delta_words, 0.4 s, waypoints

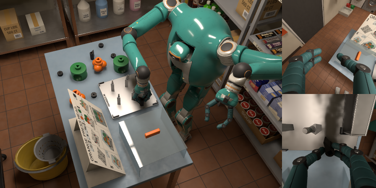R 47 1308 961, 0 100 2, 89 -1 46, 18, tips 0 -18 145, 12 15 146, -12 18 147. L 337 997 624, -39 74 -55, -82 -1 57, 39, tips 0 29 146, 12 -27 147, -12 -27 147. Base. Camera 1376, 3 79 61, 100 -3 0

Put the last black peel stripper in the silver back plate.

R left 12 up 79 away 13 tipnear 10 ccw 8 tipleft 5 open 22t500489500i500513500m500510500 L right 0 open 1t500500500i500500500m500500500 B500500500
